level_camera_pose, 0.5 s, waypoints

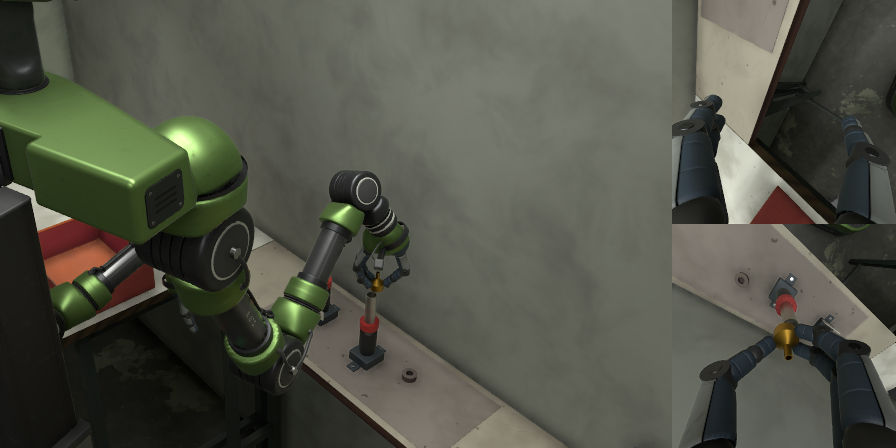R 125 961 1243, -4 99 15, -99 -6 12, 18, tips 0 -17 144, 12 20 146, -12 17 146. L -245 1124 1363, 37 84 39, -38 52 -76, 126, tips 0 75 145, 12 -74 147, -12 -74 147. Base. Camera 2027, 2 55 83, 100 -4 0
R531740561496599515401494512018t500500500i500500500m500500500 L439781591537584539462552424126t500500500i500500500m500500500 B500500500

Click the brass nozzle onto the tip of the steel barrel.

R529743562495599515401494512004t500528485i500475489m500474487
